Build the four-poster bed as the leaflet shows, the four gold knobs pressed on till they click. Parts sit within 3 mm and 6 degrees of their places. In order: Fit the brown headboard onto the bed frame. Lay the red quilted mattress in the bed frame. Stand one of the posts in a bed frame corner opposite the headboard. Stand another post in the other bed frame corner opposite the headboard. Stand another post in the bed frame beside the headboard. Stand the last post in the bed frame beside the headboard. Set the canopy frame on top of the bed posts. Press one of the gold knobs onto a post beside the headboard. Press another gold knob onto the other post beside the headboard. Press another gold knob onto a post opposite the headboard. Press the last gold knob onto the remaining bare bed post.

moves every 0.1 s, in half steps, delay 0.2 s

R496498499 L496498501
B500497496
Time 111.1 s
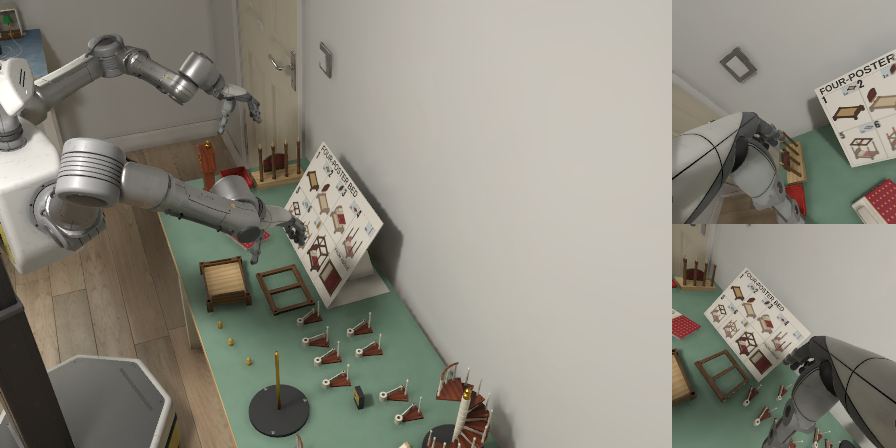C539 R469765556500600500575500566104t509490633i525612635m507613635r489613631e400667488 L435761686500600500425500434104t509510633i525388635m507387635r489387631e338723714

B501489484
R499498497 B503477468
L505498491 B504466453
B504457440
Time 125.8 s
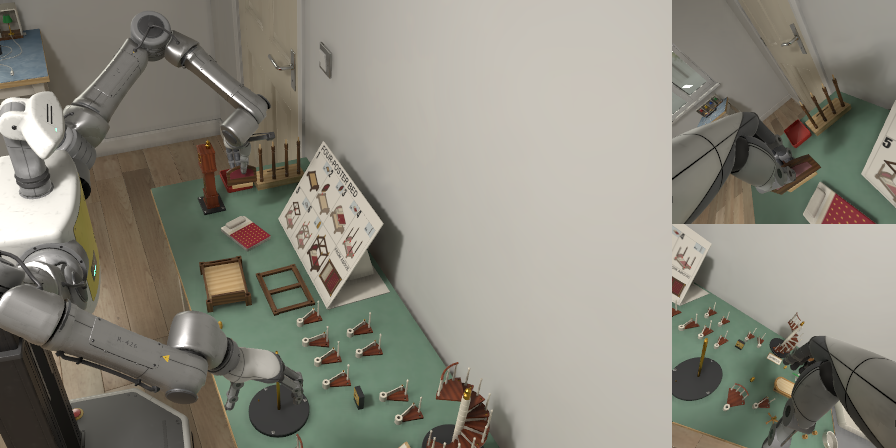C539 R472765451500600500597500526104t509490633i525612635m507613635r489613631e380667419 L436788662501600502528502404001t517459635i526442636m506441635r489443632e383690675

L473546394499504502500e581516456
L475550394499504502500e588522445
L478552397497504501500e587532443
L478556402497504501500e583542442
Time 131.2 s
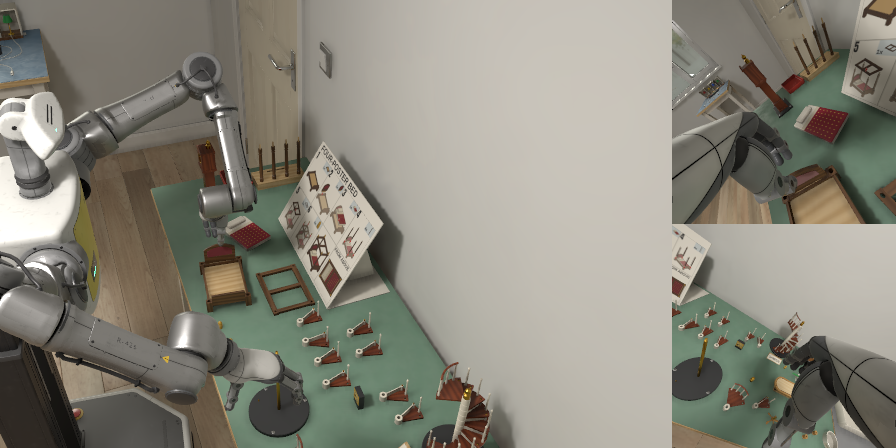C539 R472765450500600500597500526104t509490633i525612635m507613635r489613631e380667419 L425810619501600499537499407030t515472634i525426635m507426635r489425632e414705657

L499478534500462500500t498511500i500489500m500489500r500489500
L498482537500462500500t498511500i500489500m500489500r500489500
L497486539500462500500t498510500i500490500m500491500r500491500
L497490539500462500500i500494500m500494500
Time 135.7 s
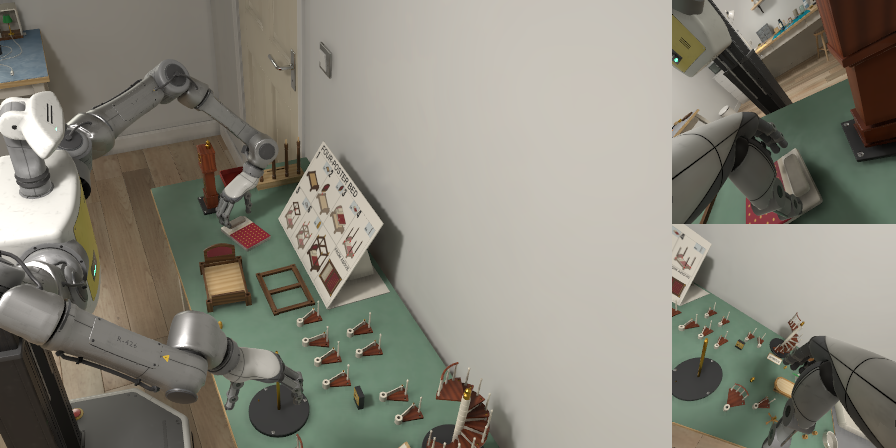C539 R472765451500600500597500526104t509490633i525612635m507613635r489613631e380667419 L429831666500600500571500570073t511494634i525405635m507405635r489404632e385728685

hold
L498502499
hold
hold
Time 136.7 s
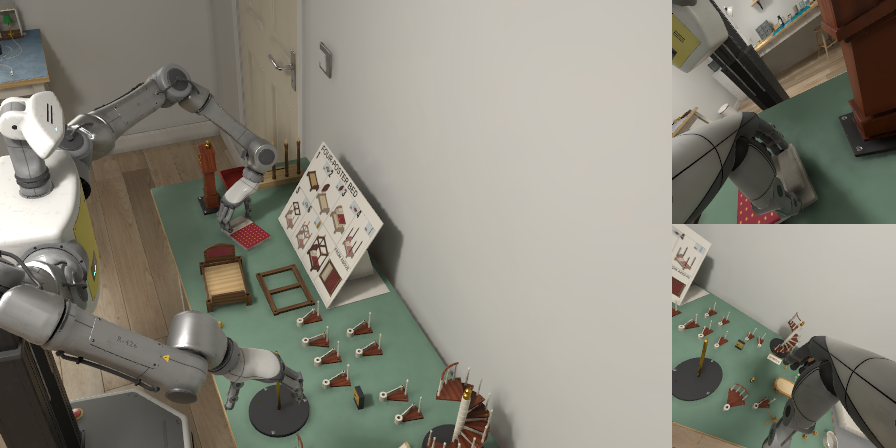C539 R472765451500600500597500526104t509490633i525612635m507613635r489613631e380667419 L429834666500600500571500570065t512491634i525410635m507409635r489408632e386730685

Lt500499500i500501500m500501500r500505500
Lt500494500i500502500r500505500
Lt501489499i500504499m500501499
Lt501489499m500502499
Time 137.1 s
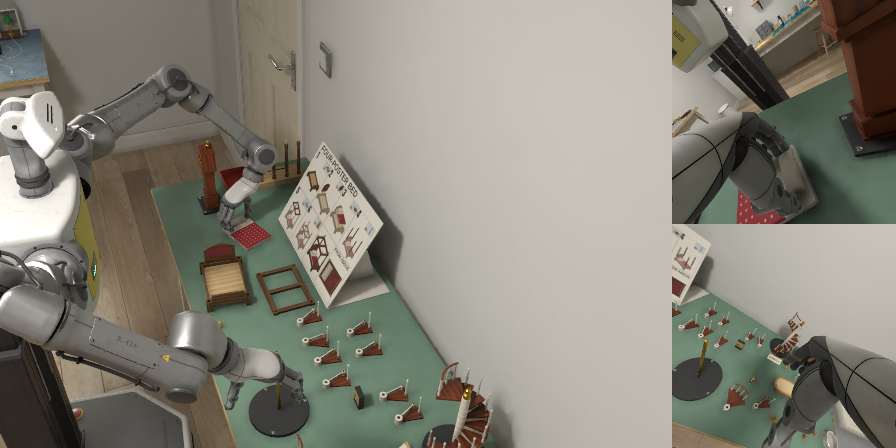C539 R472765451500600500597500526104t509490633i525612635m507613635r489613631e380667419 L429834666500600500571500570062t512490634i525413635m507412636r489414632e386730685

L498488499500502500500t500489499i499506499m500505499r500502500
L498466499t500490500i499508500
L499440489500506500500t500491499
L501418473500510500500t500490499i500507500
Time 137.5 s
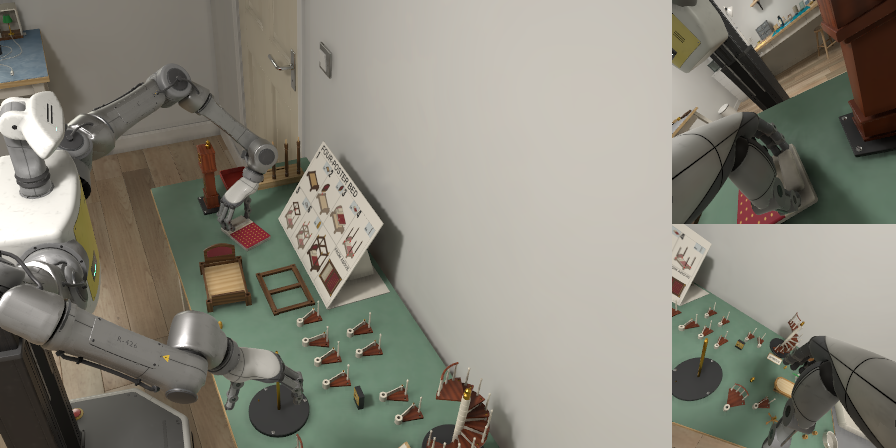C539 R472765451500600500597500526104t509490633i525612635m507613635r489613631e380667419 L429833666500600500572500570060t512488634i525412635m507411635r489417632e385728685

L505408453500514500500t500489500e505444491
L509408437499516502500t500489500e513446486
L511414425499518502500t500489500e519450481
L509420418499518502500t500489499
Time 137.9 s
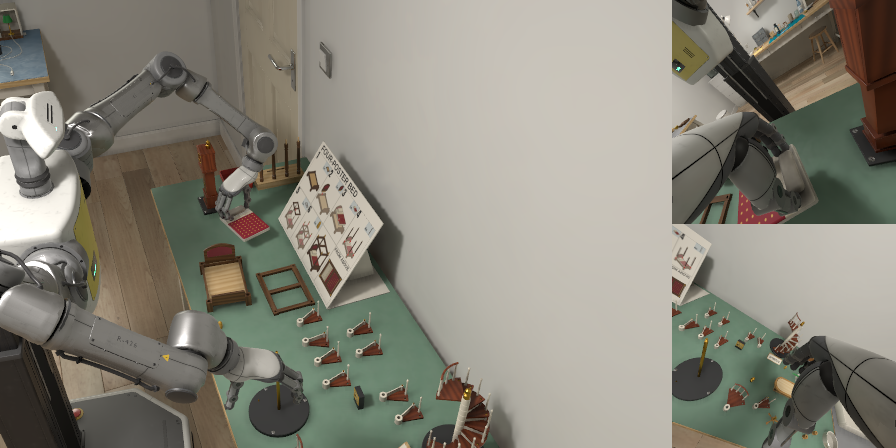C539 R472764451500600500597500526104t509490633i525612635m507613635r489613631e380667419 L430816659501600500577499564060t512489634i525413635m507412635r489418632e384717684

L508426414500518500500t500489499
L503432410500516500500t500489499
L496440406497516501500t500489499
L489450401497516501500t500489499
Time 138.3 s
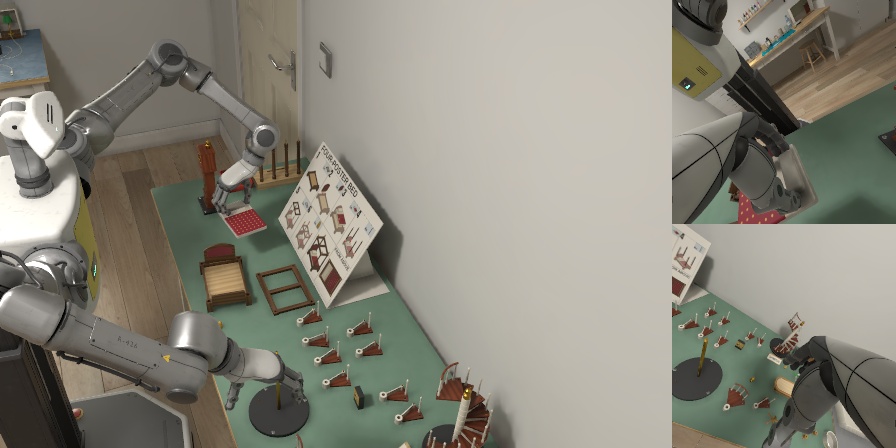C539 R472765451500600500597500526104t509490633i525612635m507613635r489613631e380667419 L433800642501600501585499553060t512489634i525413635m507412635r489418632e389708680

L482470405499516502500t500489499e538480469
L475494411500514500500t500489500e540490469
L476526428498514499500t500489500e543510472
L480560447497514501500t500489500e546532477
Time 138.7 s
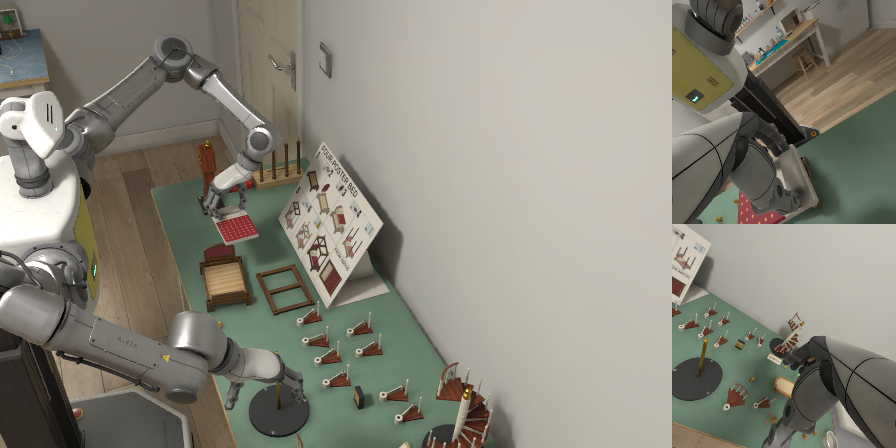C539 R472765451500600500597500526104t509490633i525612635m507613635r489613631e380667419 L430792622500600501590499543059t512489634i525413635m507412635r489418632e396704674

L484584465497514501500t501489499e548548476
L491594482498514499500t501489499e543556479
L494582492498512499500t501489499e536550481
L494558498498510499500t501489499e523538489
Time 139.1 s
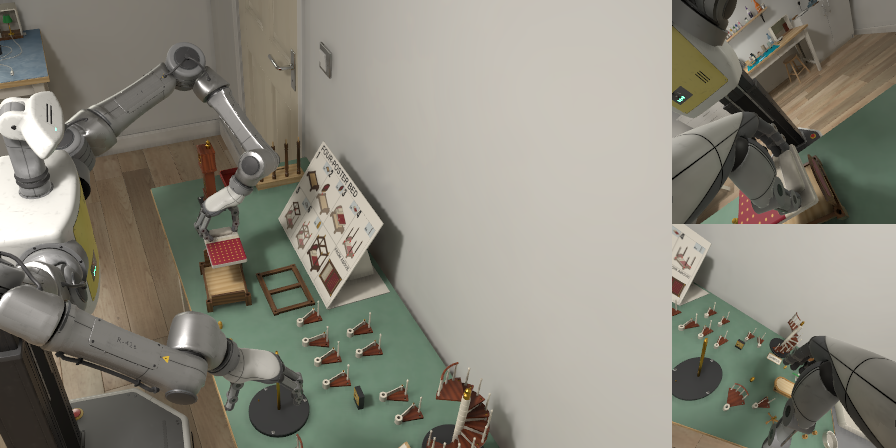C539 R472765450500600500597500526104t509490633i525612635m507613635r489613631e380667419 L427805611500600501594500534059t512489634i525413635m507412635r489418632e405712668

L496534499t501489499
Lt501489499
L497502501t501489500
Lt501489500
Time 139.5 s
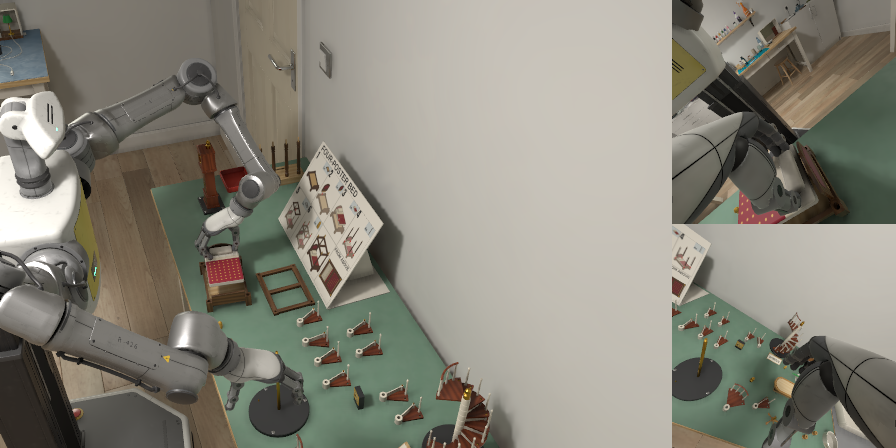C539 R472765450500600500597500526104t509490633i525612635m507613635r489613631e380667419 L426816611500600500596500528059t512489634i525413635m507412635r489418632e409718667

Lt501489500
Lt501489499
hold
L497510501
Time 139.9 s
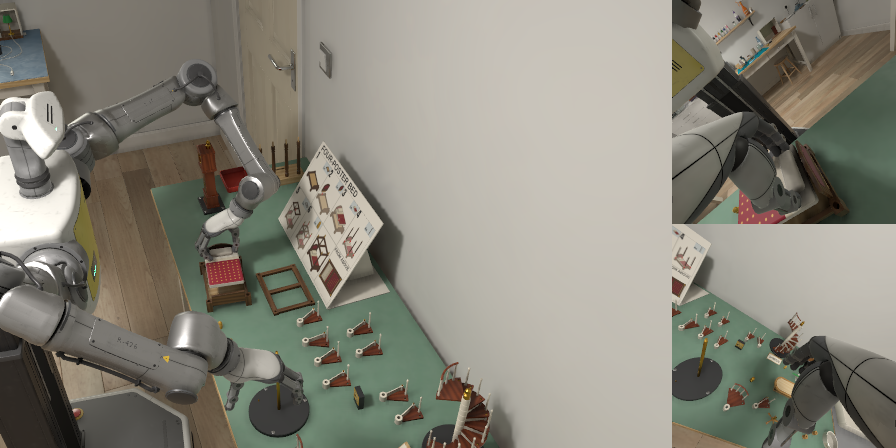C539 R472765450500600500597500526104t509490633i525612635m507613635r489613631e380667419 L426816611500600500596500528059t512489634i525413635m507412635r489418632e409717667

L494526500499498497500
L494540500
L496540501498498499500
L497534501
L497526501
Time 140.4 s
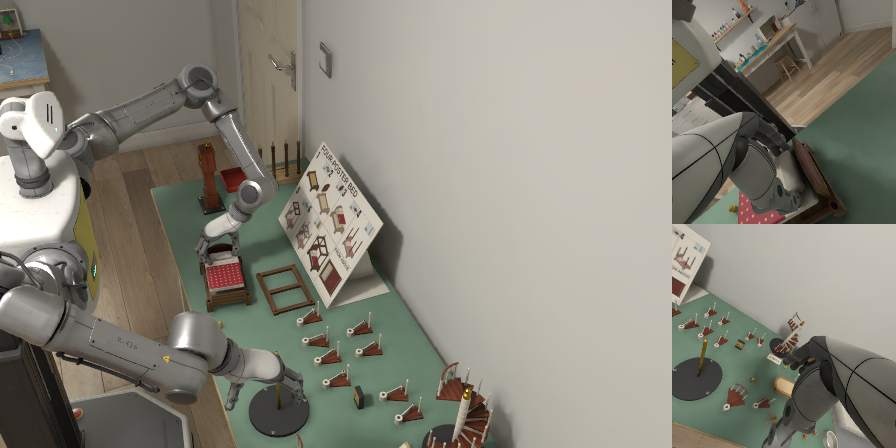C539 R472765450500600500597500526104t509490633i525612635m507613635r489613631e380667419 L426823610501600499596499529059t512489634i525413635m507412635r489418632e410722667

L497518501t500495500i500503500m500502500
Lt500499500i500501500m500501500
Lt500501500i500499500m500499500r500499500
hold
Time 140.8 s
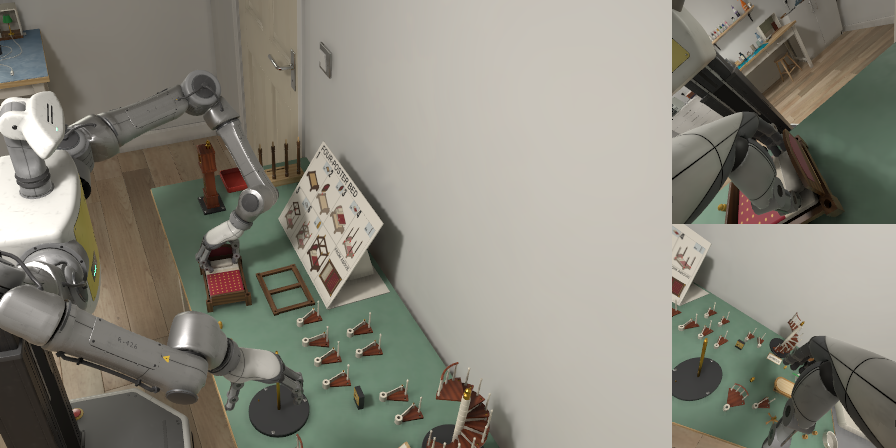C539 R472765450500600500597500526104t509490633i525612635m507613635r489613631e380667419 L426828611500600499596500530060t512489634i525413635m507412635r489418632e410725667

Lt500501500i500499500m500498500r500498500
Li500498500r500498500
Lt499504500i500495500m500496500r500495500
Li500496500r500496500
Lt500501500i500497500m500497500r500495500
Lr500493500
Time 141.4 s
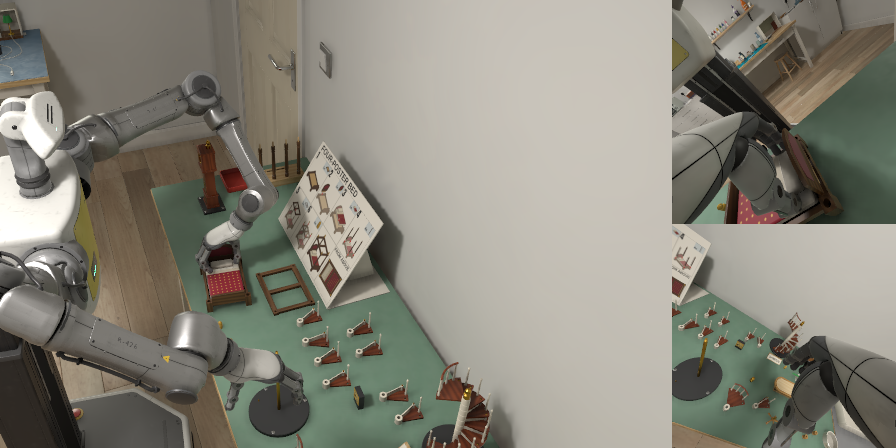C539 R472765450500600500597500526104t509490633i525612635m507613635r489613631e380667419 L426828611501600499595500530069t511493634i525408635m507408635r489413632e410725667

Lr500493500
Lt500499500
hold
hold
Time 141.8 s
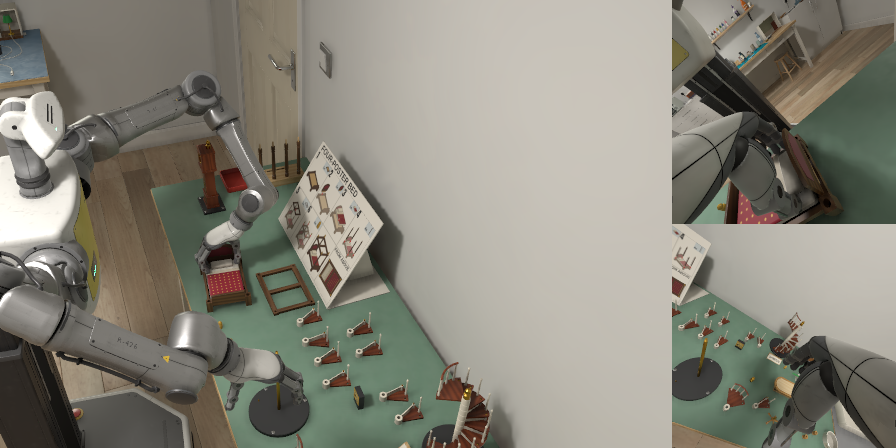C539 R472765450500600500597500526104t509490633i525612635m507613635r489613631e380667419 L426828611501600499595500530069t512492634i525407635m507407635r489405632e410725667

hold
hold
L497500501
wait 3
L497482501
L497462501
L497444501
L497438501
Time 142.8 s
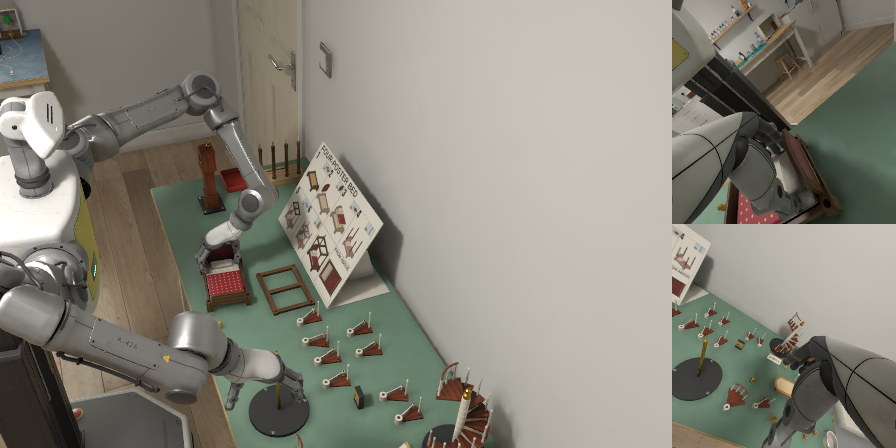C539 R472765450500600500597500526104t509490633i525612635m507613635r489613631e380667419 L426826611501600499595500530069t512492634i525407635m507407635r489405632e409723667

L497446501
L497462501
L500480500
hold
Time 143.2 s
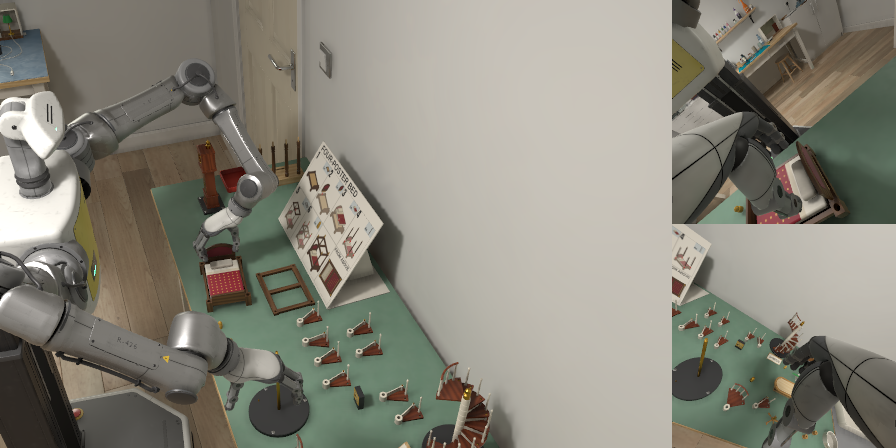C539 R472765450500600500597500526104t509490633i525612635m507613635r489613631e380667419 L426814611501600499596499530069t512492634i525407635m507407635r489405632e406716669

hold
hold
Li499498500m500501500
Lt499504501i497494501m499513496r500507499
Lt498510501i494487501m498536478r499531488
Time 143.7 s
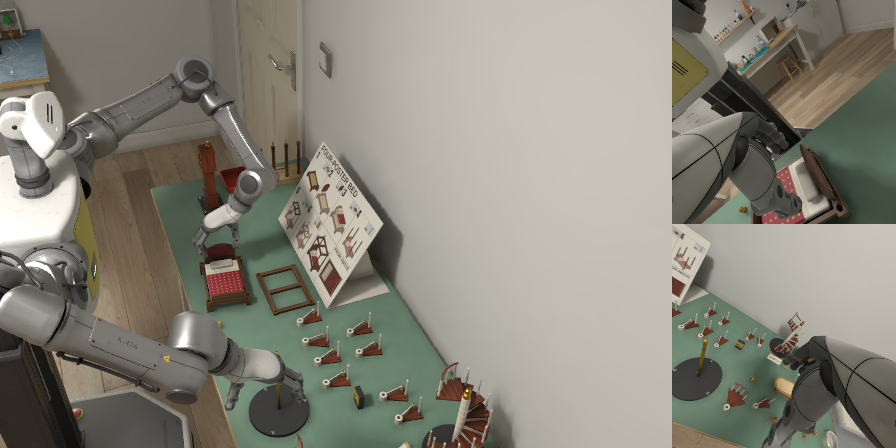C539 R472765450500600500597500526104t509490633i525612635m507613635r489613631e380667419 L426813611501600499595500530069t512492634i525407635m507407635r489405632e406716669

Lt497515500i493487500m499542458r500549463
Lt498513498i494489498m501530456r500541446
Li497494498r502519454
Lm501503489
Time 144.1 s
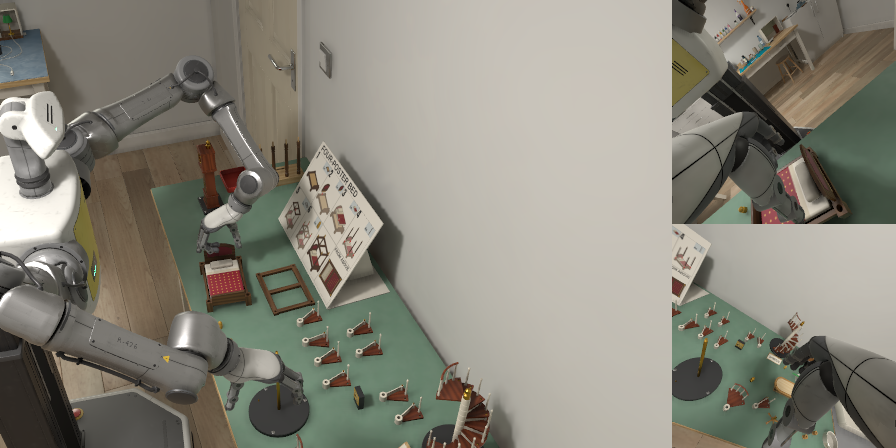C539 R472765450500600500597500526104t509490633i525612635m507613635r489613631e380667419 L426813611501600499595500530069t509506634i518391636m506450596r488454596e406716669

Lm500501493r501499492
hold
L500496513500502500500t501494501i500504501m500500496r500500499
L504490533500508500500t501491501i499507501e496490501
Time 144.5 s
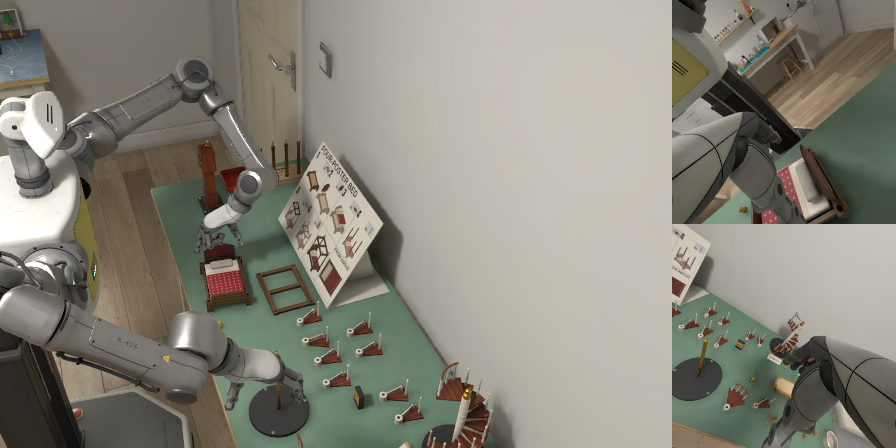C539 R472765450500600500597500526104t509490633i525612635m507613635r489613631e380667419 L426813611501600499595500530073t509510633i517388634m506453582r490456572e406716669

L510484558500516500500t502488501i500510501
L515478581503522499500t502489500i500510500
L519474599503526499500t502490500i500510500
L521472606502528501500t502491500i500510500
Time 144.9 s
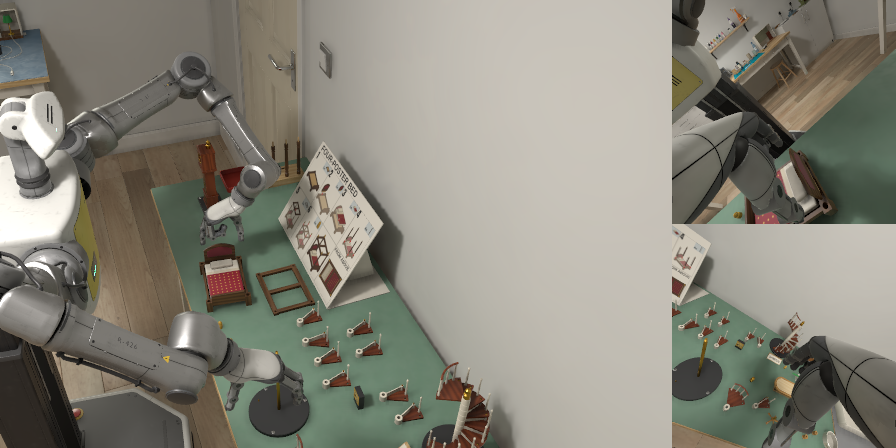C539 R472765450500600500597500526104t509490633i525612635m507613635r489613631e380667419 L428810621501600499598500520055t511497634i516399636m507453580r489457571e403713671

L520472608502528501500t502490500i500510500
L520472608502528501500t502490500i500511500e480480510
L520472608503528499500t502491500i500511500
L520474610503530499500t502491500i500511500
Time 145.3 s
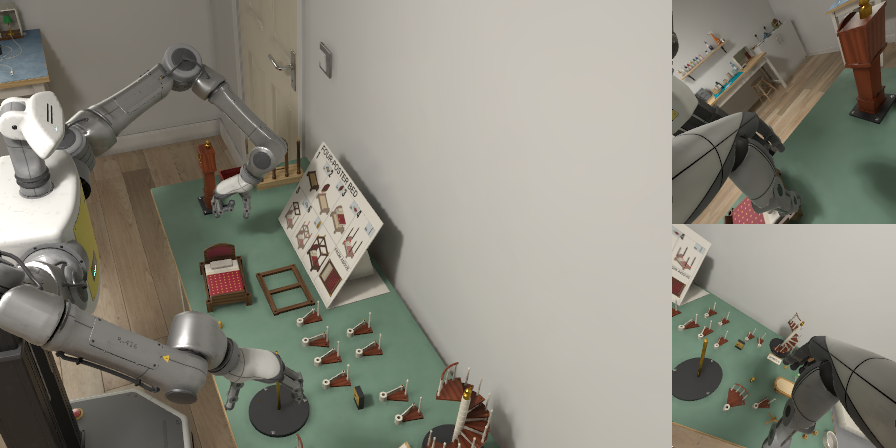C539 R472765451500600500597500526104t509490633i525612635m507613635r489613631e380667419 L433804643500600498600500500036t513485634i516412636m507453580r489457571e397709675

L518476610502530501500t501492500i500511500
L519476612502528501500t501493500i500506500
L517478611504528499500t501493500i499506500
L515478611504530499500t500498499i500506499e490492503
